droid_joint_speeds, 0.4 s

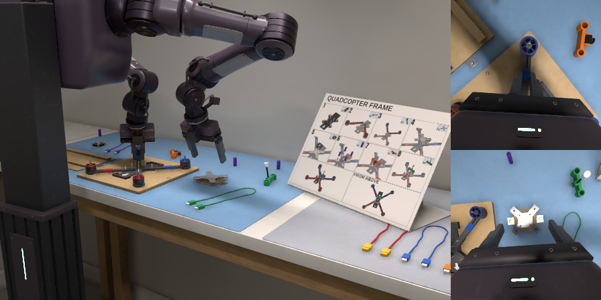R joints 67 65 -105 131 -56 -51 -28, 348 -223 86, 37 -6 -93, -14 -99 0, 96. L joints 83 6 -125 100 -72 -29 46, 394 75 36, 31 24 -92, 60 -80 -1, 15. Torso joints 870. Base. Camera -895 -925 494, 86 44 -26, 46 -89 -1

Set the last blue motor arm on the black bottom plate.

[-0.13, -0.05, -0.16, -0.18, 0.49, -0.07, -0.37, 0.45, 0.43, 0.20, -0.07, 0.50, -0.01, 0.18, 0.05, 0.73, 0.002, 0.000, 0.000, 0.000]
